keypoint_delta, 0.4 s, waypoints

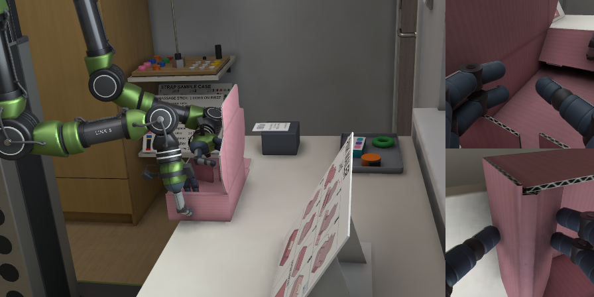R -131 626 1246, 22 91 36, 11 -39 92, 45, tips 0 -25 145, 12 39 146, -12 34 146. L -56 587 1426, 39 9 -92, -91 18 -37, 24, tips 0 23 145, 12 -21 147, -12 -16 145. Base. Camera 1390, -3 36 93, 100 8 0

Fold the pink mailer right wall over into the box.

R501503507497500476499520464t500505500i500497500m500495500 L501501500496499498504498501t500500500i500501500m500495501 B500500500
